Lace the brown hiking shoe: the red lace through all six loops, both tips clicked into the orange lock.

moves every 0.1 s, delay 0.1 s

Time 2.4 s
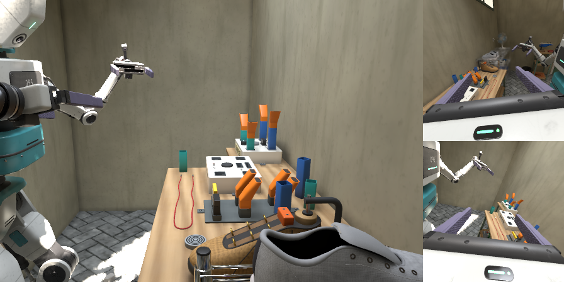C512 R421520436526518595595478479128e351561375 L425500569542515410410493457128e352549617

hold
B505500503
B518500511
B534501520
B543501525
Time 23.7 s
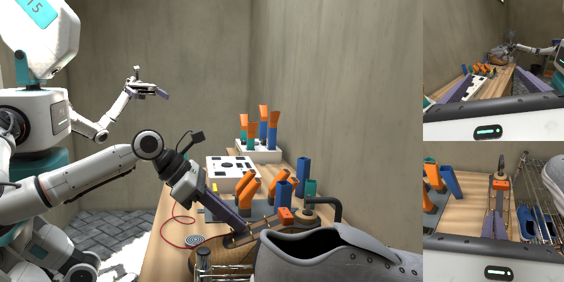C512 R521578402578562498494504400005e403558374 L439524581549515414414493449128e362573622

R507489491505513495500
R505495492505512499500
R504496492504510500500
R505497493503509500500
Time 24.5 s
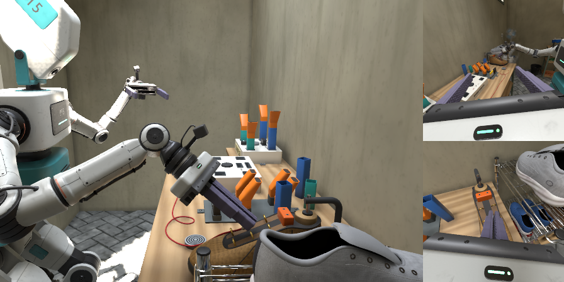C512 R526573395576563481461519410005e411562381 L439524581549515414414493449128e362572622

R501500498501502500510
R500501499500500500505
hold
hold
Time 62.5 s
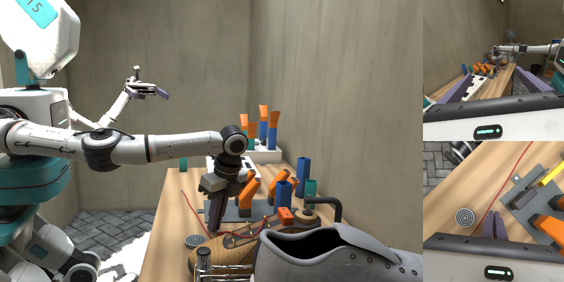C512 R505603444483597518573500568005e442541421 L439524581549515414414493449128e362572622

hold
hold
hold
hold
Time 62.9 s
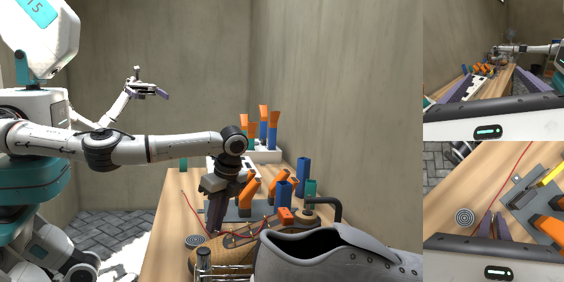C512 R505603444483597518573500568016e442541421 L439524581549515414414493449128e362572622

R500495500500500500504
R500488500
R500486500
R500492500
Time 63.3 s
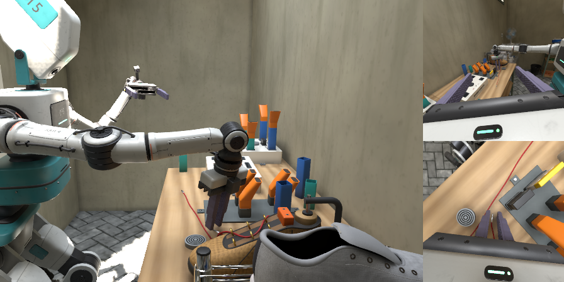C512 R505599444483597518573500568020e442539421 L439524581549515414414493449128e362572622

R500498500
R500500500
hold
hold
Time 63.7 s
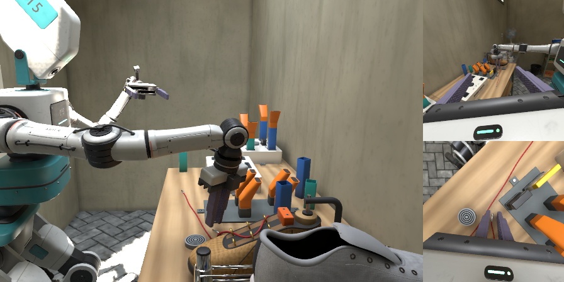C512 R505598444483597518573500568020e442539421 L439524581549515414414493449128e362572622

hold
hold
hold
hold
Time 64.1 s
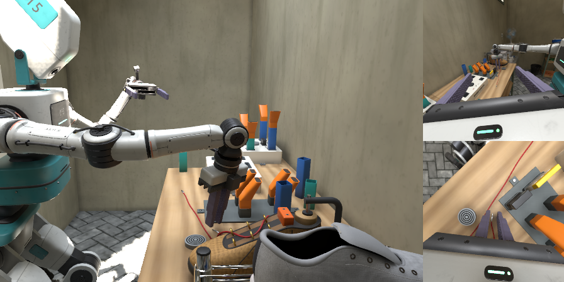C512 R505598444483597518573500568020e442539421 L439524581549515414414493449128e362572622

hold
hold
hold
hold
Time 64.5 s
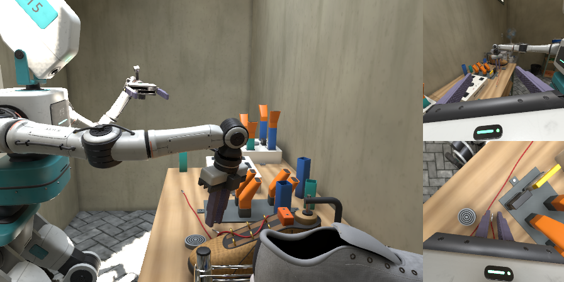C512 R505598444483597518573500568020e442539421 L439524581549515414414493449128e362572622

hold
R498497502501500500503
R486485511504503502500
R474474520507507504504
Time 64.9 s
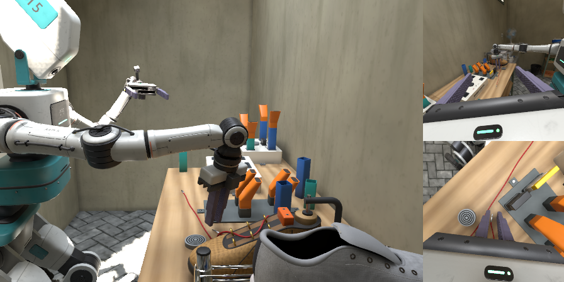C512 R500594447481596523575499566024e441540417 L439524581549515414414493449128e362572622

R470472527509508505500
R473477534509508506500
R479487542509508506500
R483495548509508506500
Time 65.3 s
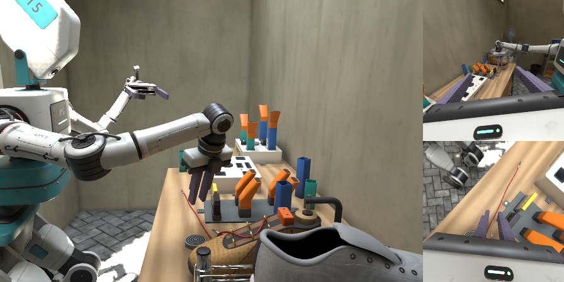C512 R489586463478590537583498555024e438543409 L439524581549515414414493449128e362572622

R486499551509508506500
R487500552509507505500
R488501551509507505500
R489503549508507505500
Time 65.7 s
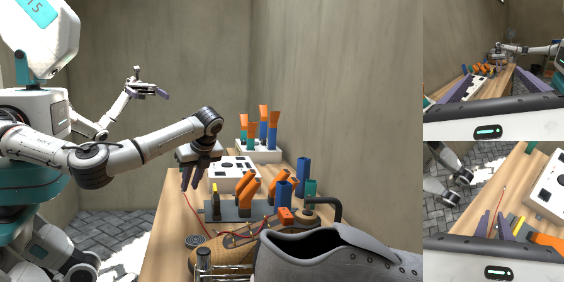C512 R484586483476584549588498547024e438549412 L439524581549515414414493449128e362572622

R491509546507506504500
R492514542506505503500
R493519537505504502500
R495521532504504502500
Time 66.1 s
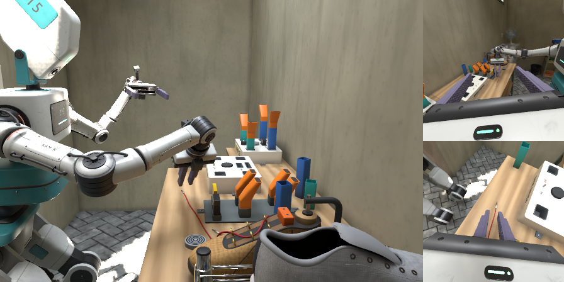C512 R479592502476578558592500539024e438556418 L439524581549515414414493449128e362572622

R498514519
R499505507
hold
hold
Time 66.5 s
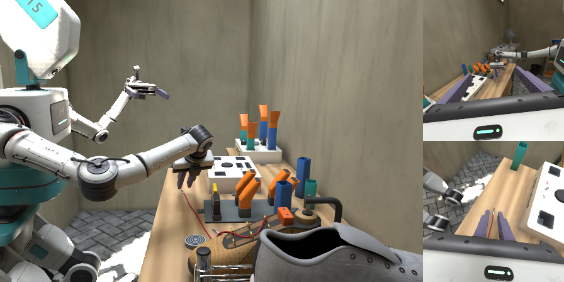C512 R478596507476577560593500537024e438558420 L439524581549515414414493449128e362572622

hold
hold
R500505501500500500496
R500510503500501500492
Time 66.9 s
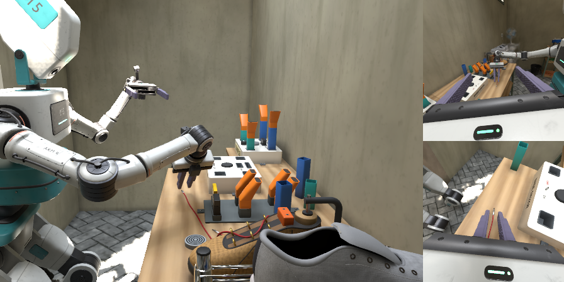C512 R479597507476577560593500537024e438559420 L439524581549515414414493449128e362572622

R499513503
R499512503
R499509503
R500506502500500500484
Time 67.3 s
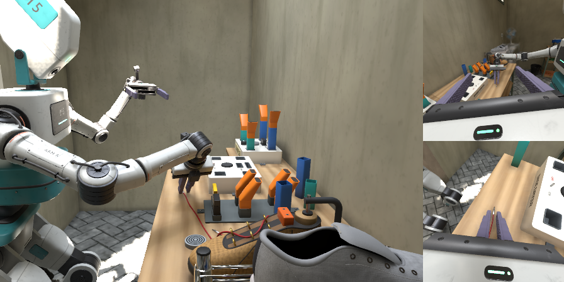C512 R478602509476577560593500537006e437561420 L439524581549515414414493449128e362572622

hold
R499497499500501500500
R491482495501507499500
R482464491501513499500
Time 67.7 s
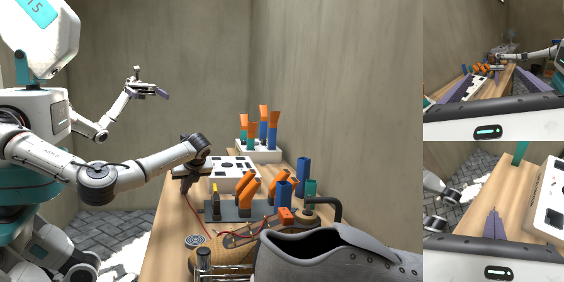C512 R477599508480576561595499532000e436561416 L439524581549515414414493449128e362572622

R478456488501515499500
R479456487502515500500e486492467
R479457485502515500500
R478459482501515500500
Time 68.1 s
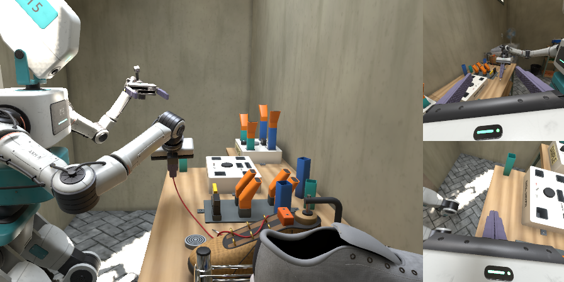C512 R467579501496575566600497509000e430557400 L439524581549515414414493449128e362572622

R479461478501515500500
R479463474502514500500
R479464472502514500500
R479465471501515500500
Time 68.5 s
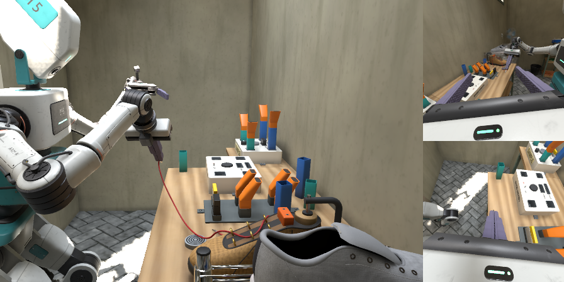C512 R458563490512574566599496486000e422550386 L439524581549515414414493449128e362572622

R481467469501515500500
R485471467501515500500
R493479464501515500500
R501487461502515500500
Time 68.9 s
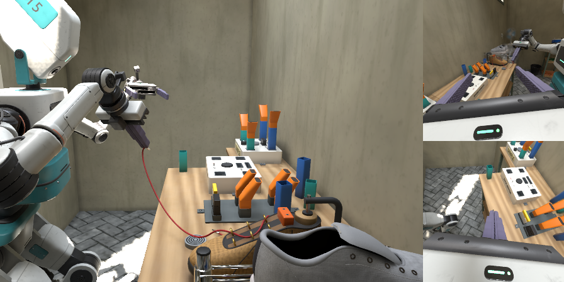C512 R453550473531572562591496459000e409541374 L439524581549515414414493449128e362572622

R509497457502515500500
R516505453501515500500
R521508452501515499500
R523510453501516499500
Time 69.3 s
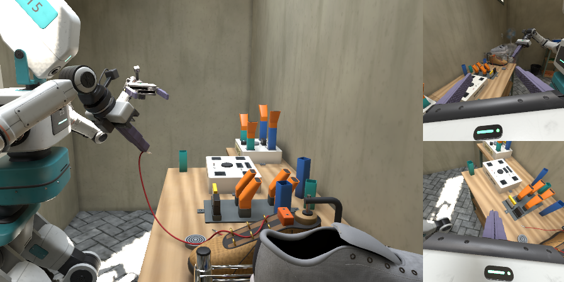C512 R461552453545571555579496439000e387533364 L439524581549515414414493449128e362572622

R526513455501516499500
R530514458501516499500e480490498
R533516461501516499500
R536518463501517499500
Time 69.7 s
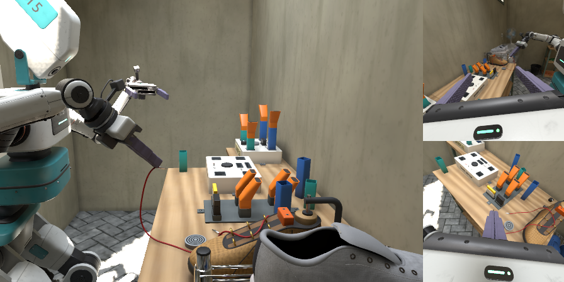C512 R473557437557569545564497424000e377527362 L439524581549515414414493449128e362572622

R537519465500517499500
R537519466501516499500
R537519465501516499500
R536519465501517499500
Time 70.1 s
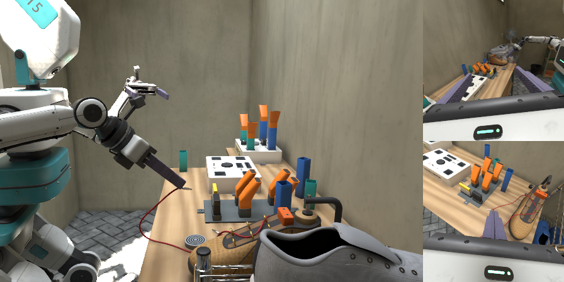C512 R490566422567568531544498410000e381530362 L439524581549515414414493449128e362572622

R532518465501516499500
R527518464501515499500
R521516463500515499500
R514515463500514499500
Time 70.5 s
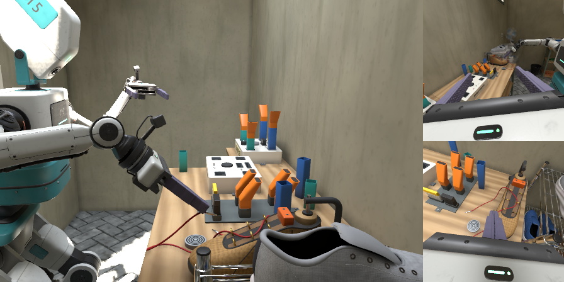C512 R503574404573567514519499402000e386534363 L439524581549515414414493449128e362572622

R509514463501513499500
R506512466501511499500
R503507479500507499500
R501503492
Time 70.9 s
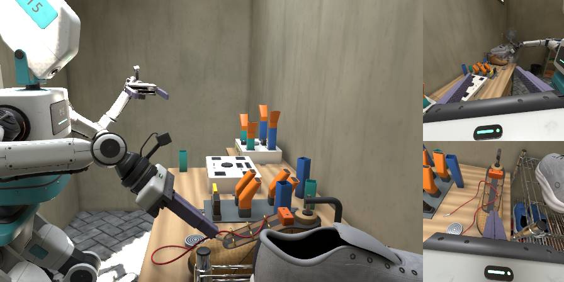C512 R506579392575566505506500400000e385533363 L439524581549515414414493449128e362572622

hold
hold
hold
hold
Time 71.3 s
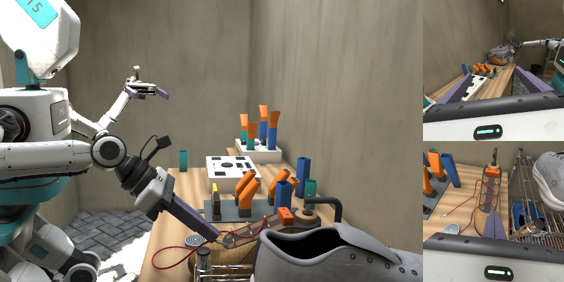C512 R506579392575566504505500400000e385533363 L439524581549515414414493449128e362572622

hold
hold
hold
hold
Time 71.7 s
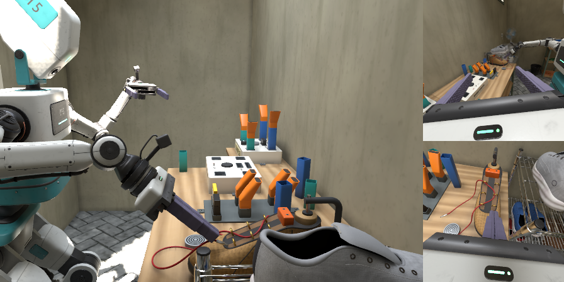C512 R506579392575566504506500400000e385533363 L439524581549515414414493449128e362572622

hold
hold
hold
hold
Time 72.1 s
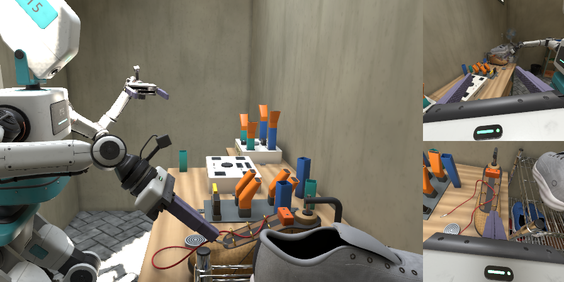C512 R506579392575566504506500400000e385533363 L439524581549515414414493449128e362572622

Re501502499
hold
hold
hold
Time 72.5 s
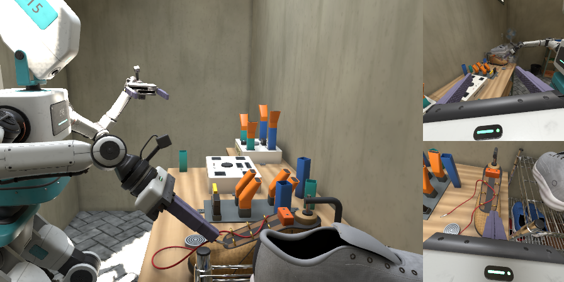C512 R506579392575566504506500400000e385533363 L439524581549515414414493449128e362573622

Re501500499
Re501500499
Re501500499
Re501500499
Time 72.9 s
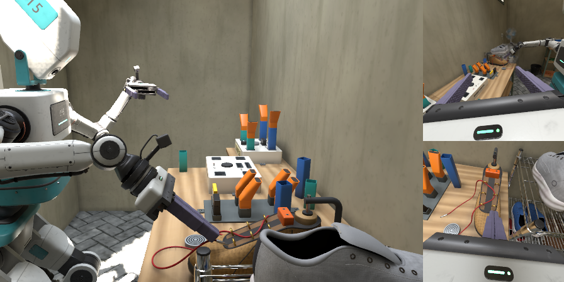C512 R506579392575566504506500400000e385533363 L439524581549515414414493449128e362573622

Re501501499
Re501501499
Re501500499
Re501500499
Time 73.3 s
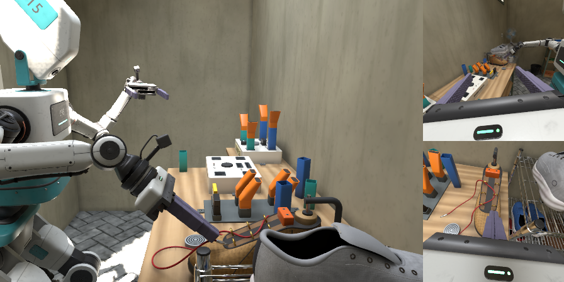C512 R506579392575566504506500400000e385534363 L439524581549515414414493449128e362573622

Re501500499
Re500500499
R501501500500500495500e495498498
R502502500500500491500e489515498 Le501501499
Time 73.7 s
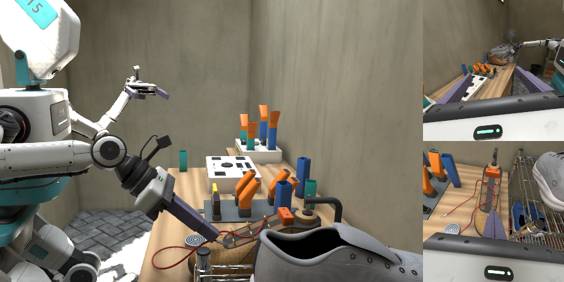C512 R506579392577563504505500400000e384533363 L439524581549515414414493449128e362573622

R503503499500500489500
R505503501501500486500
R508505504501499485500
R511505506501498485500
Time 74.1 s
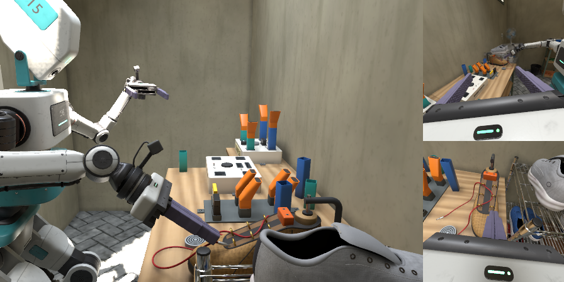C512 R507579390584555503504499400000e381536362 L439524581549515414414493449128e362573622

R513505506501497487500
R511505503500496490500
R508503500499497492500
R505501500499498493500
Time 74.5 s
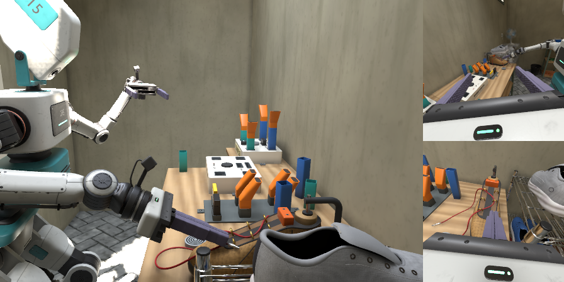C512 R512581392592538508509498400000e381538362 L439524581549515414414493449128e362573622

R505500500500499494500e500508501 Le500500499
R504500500500499496500
R503499501500499497510
R501501501500500499509
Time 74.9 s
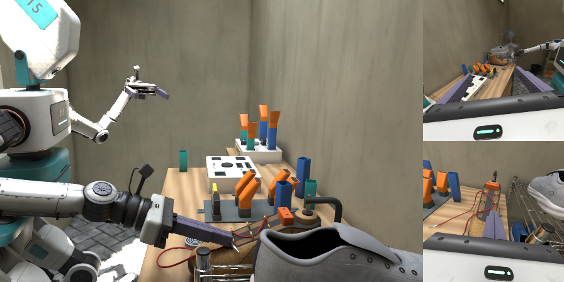C512 R514580392594533509510498401000e381540362 L439524581549515414414493449128e362573622

hold
hold
R500500500500500501503
R501497499501502505500
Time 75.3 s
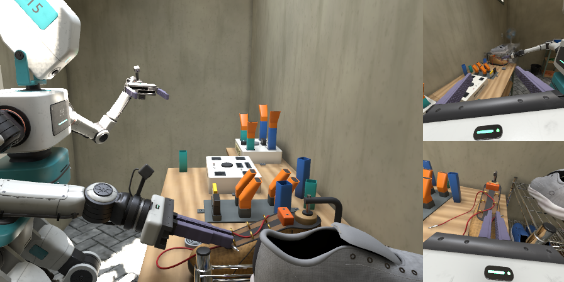C512 R514581393594534509510498401008e382540362 L439524581549515414414493449128e362573622

R502493499501505511508
R503494500500504515500
R505496501500502515500
R506497500500501515500
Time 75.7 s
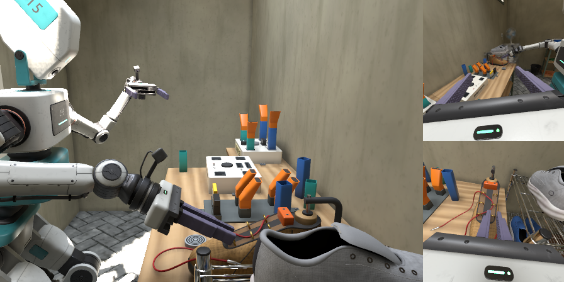C512 R515578392586551504505500400016e387535364 L439524581549515414414493449128e362573622

R506496500500500515500
R506498500500500513500e522487507
R506502500500500511503e519491507
R505506500500500510500
